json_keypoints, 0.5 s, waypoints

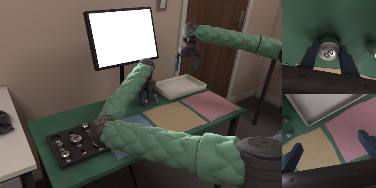R 893 29 202, 0 0 -100, 0 -100 0, 110. L 889 271 25, 0 0 -100, 26 -96 0, 39. Base. Camera -249 696 727, 83 -29 -48, -31 -95 4
{"right": {"points": [893.0, 29.7, 322.0, 892.8, 94.5, 201.8, 892.8, -35.5, 202.1]}, "left": {"points": [889.4, 271.5, 145.2, 897.3, 242.5, 25.3, 881.6, 299.9, 25.2]}, "base": [0.0, 0.0, 0.000]}

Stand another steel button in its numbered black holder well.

{"right": {"points": [893.0, 29.9, 321.8, 893.0, 94.6, 201.7, 892.9, -35.4, 202.0]}, "left": {"points": [886.6, 275.7, 198.7, 893.4, 251.6, 78.7, 880.3, 299.4, 78.6]}, "base": [0.1, 0.0, 0.000]}
